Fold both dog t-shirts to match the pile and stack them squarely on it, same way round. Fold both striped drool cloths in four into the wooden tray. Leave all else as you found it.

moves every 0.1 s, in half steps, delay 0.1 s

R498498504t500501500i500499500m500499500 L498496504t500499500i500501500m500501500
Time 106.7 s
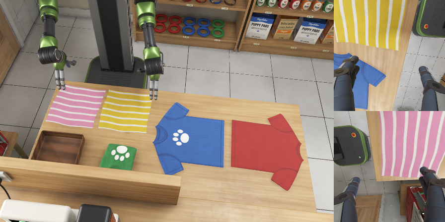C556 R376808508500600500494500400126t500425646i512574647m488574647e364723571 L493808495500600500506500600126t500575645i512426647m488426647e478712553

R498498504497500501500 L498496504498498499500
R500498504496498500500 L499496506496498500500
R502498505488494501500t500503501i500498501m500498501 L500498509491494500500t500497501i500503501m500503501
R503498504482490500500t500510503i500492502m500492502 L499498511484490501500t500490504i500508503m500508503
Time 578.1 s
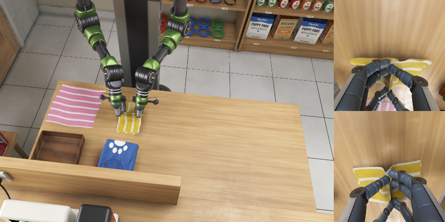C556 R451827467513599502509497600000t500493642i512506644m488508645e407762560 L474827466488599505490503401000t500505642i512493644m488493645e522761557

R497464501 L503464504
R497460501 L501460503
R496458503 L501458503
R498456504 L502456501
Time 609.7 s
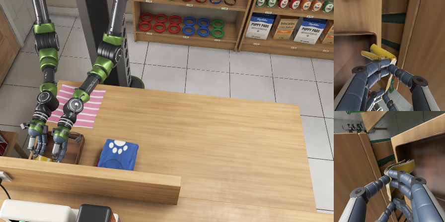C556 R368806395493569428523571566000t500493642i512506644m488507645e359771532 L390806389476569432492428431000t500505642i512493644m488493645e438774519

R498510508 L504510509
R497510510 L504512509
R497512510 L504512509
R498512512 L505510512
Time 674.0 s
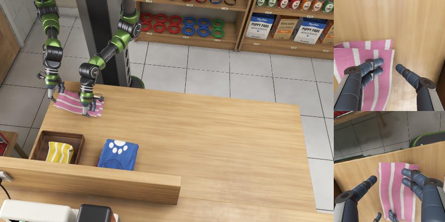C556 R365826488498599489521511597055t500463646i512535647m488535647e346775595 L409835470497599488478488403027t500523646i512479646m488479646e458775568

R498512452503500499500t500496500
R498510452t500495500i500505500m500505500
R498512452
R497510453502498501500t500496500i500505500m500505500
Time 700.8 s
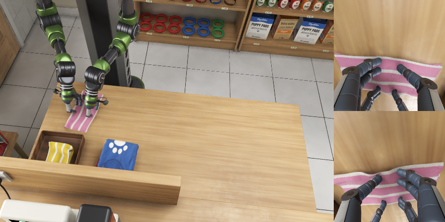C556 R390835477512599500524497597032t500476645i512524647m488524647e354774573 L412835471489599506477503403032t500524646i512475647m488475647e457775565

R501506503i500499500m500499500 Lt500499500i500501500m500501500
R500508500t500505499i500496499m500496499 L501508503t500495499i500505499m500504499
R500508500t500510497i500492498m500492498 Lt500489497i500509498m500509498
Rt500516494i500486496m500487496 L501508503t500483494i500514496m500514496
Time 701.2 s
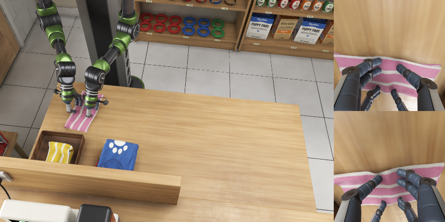C556 R390835477512599500524497597029t500477645i512524646m488523647e354774573 L412835471489599506477503403030t500523645i512476647m488476647e456775564

R501508503t500517493i500485495m500486495 L501508503t500482493i500515495m500514495
Rt500511496i500489497m500491497 Lt500491497i500509498m500509498
R499502502t500502501i500496500m500498500 Lt500499501i500503501m500502501
Rt500496504i500500502m500502502 Lt500503503i500499502m500499502
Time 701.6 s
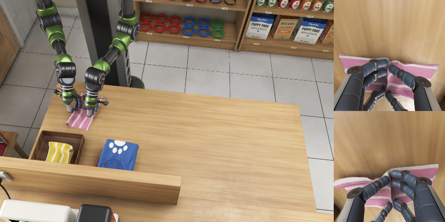C556 R390836477512599501524497597000t500493639i512511642m488509642e354774573 L412836471489599506477503403002t500507640i512489643m488489643e456775564

Rt500495503i500501502m500502502 Lt500503502m500498501
Rt500493503i500504502m500505502 Lt500506503i500496502m500496502
R499504502t500491503i500507503m500507502 Lt500509503i500493503m500493502
Rt500491503i500508503m500507502 Lt500510503i500492503m500493502
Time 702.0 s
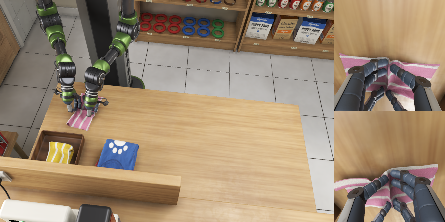C556 R390836477512599500524497597006t500489642i512511644m488512644e354774573 L412836471489599506478503403005t500510642i512488644m488488645e456775564

Rt500491503i500508503 Lt500510503i500492503
Rt500491503i500509503m500503501 Lt500509503i500492503
Rt500495502i500505502m500500501 Lt500507503i500494503m500501501
Lt500504502i500496502m500501500
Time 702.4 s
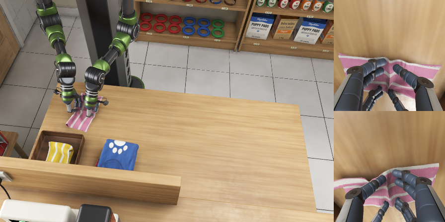C556 R390836477512599500524497597016t500484644i512515645m488518646e354774573 L412835471489599506477503403017t500517644i512484645m488481646e456775564

Rt500501500i500500501m500496499 Lt500497500i500502500m500504499
Rt500505499i500496500m500493498 Lt500493498i500505499m500506498
Rt500511496i500492498m500490496 Lt500489496i500509497m500509497
Rt500514494i500489496m500488495 Lt500488495i500510497m500509497
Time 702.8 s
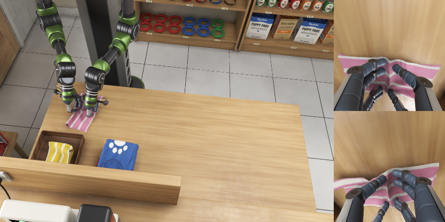C556 R390836477512599500524497597010t500486643i512513645m488514646e354774573 L412835471489599506477503403011t500514644i512486645m488486646e456775564

Rt500514494i500489497m500489496 Lt500488495i500510497m500510497
Rt500508497i500492498m500493498
Rt500504499i500495499m500495499 Lt500493497i500507498m500506498
Rt500507498i500493498m500494498 Lt500489495i500510497m500509496
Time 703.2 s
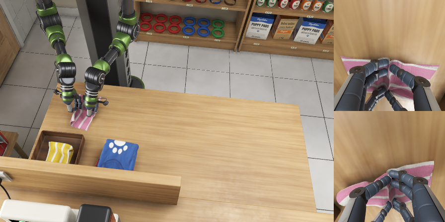C556 R390836477512599500524497597000t500494641i512507643m488508644e354774573 L412836471489599506478503403002t500509642i512490644m488490644e456775564

Rt500506498i500494498 L501506503
Rt500509496i500491497m500491497 Lt500487494i500511496m500510496
Rt500510495i500490496m500490496
Rt500511495
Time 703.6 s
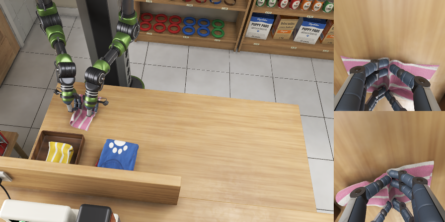C556 R390836477512599500524497597000t500495641i512507644m488507644e354774573 L412836471489599506478503403001t500508642i512490644m488491644e456775564

Ri500490496m500490496 Li500512496m500510496
R499506502
Ri500489496
hold
hold
Rt500512494
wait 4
R496504503
L501504503
R496502503 L501502503
R499500502m500489495
R499498502 L501498503t500486494m500510496
R499496502 L503496504
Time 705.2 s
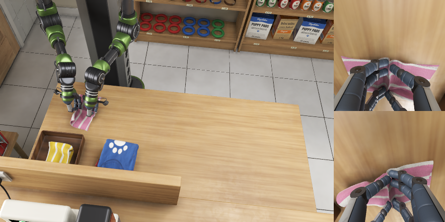C556 R390836477512599500524497597000t500495641i512507644m488507644e354774573 L412836471489599506478503403001t500509642i512490644m488491644e456775564

R499494502 L503494504t500486493
R498490504498500499500 L501490503i500513495m500511495
R498486504 L501486503t500486493
R498482504 L501482503497498501500
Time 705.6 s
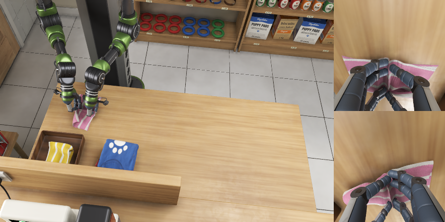C556 R390835477512599500524497597000t500495641i512506644m488507644e354774573 L412835471489599506477504403001t500508643i512490645m488491644e457775565

R499480502 L501480503
R499478502500498500500 L501478503
R499478502 L501476503500498500500
R497476501497498501500 L501476503500498500500
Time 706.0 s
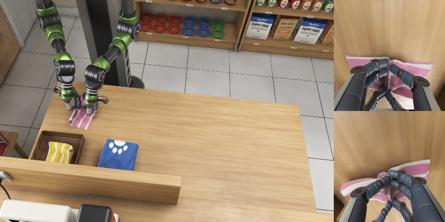C556 R390832477513599500524497597000t500495641i512506644m488507644e354774574 L412832472489599505478503402001t500508643i512490645m488491644e457775565

R497476501497498501500 L501476503498496499500
R497474501497498501500 L501474503
R499474502 L501474503
R499472502497498501500 L501474503497498501500
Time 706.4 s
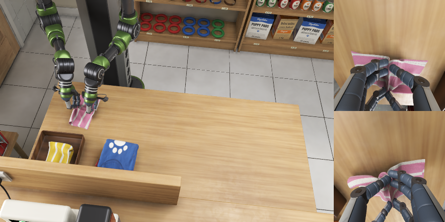C556 R390829477513599499522498597000t500495641i512506644m488507644e354774574 L412829472489599505480502402001t500508643i512490645m488491644e457775566

R498472499 L500472500
R496470500497498501500 L499468502497496501500
R496466498497498501500 L497464501497496501500
R494462499497496501500 L497460501496496500500
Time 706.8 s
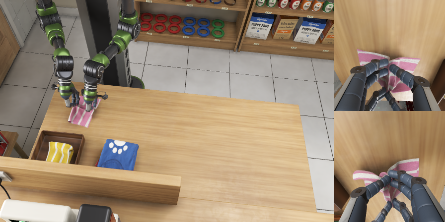C556 R390825476512599498521499598000t500495641i512506644m488507644e353775574 L412825472488599503481501402001t500508643i512490645m488491644e457775566

R495458497495496502500 L497458501495496502500
R494456499495496502500 L496456500495496502500
R494454499495498502500 L496456500495496502500
R492454498495498502500 L496454500495496502500
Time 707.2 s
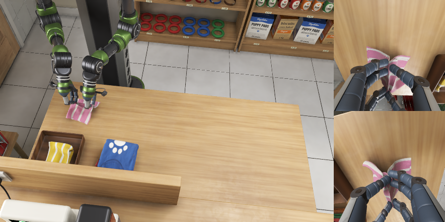C556 R389819476512599496520502598000t500495641i512506644m488507644e353775575 L412819472488599501483499401001t500508643i512490645m488491644e457775566

R493452496493498501500 L494454499493496501500
R493454496493496501500 L493454501493494501500
R493454496493496501500 L493454501
R492456498 L495456502494494499500
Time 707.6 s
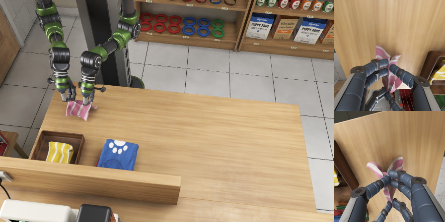C556 R388812475511599493518505598000t500495641i512506644m488507644e353775575 L411812471487599497485495401001t500508643i512490645m488491644e457775566

R492458498495498502500 L496458500496496500500
R492462498495498502500 L496462500495496502500
R493466496495498502500 L496466500495496502500
R495470497496498500500 L496470500
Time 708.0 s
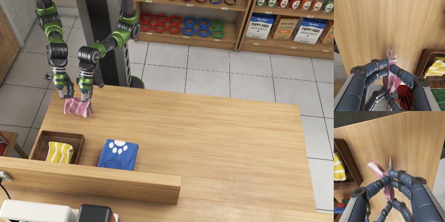C556 R387806474511599490517508598000t500495641i512506644m488507644e353775575 L410805471487599494488493401001t500508643i512490645m488491644e457775566

R495474497496498500500 L496474500496498500500
R496480500 L497480501
R496486500 L497486501
hold
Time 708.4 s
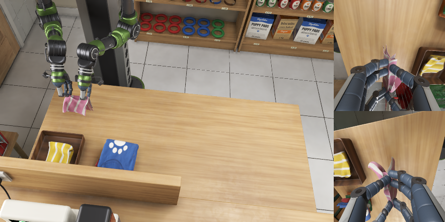C556 R387801474511599488516510598000t500495641i512506644m488507644e353775574 L409801471487599492489490401001t500508643i512490645m488491644e457775565

hold
hold
hold
hold
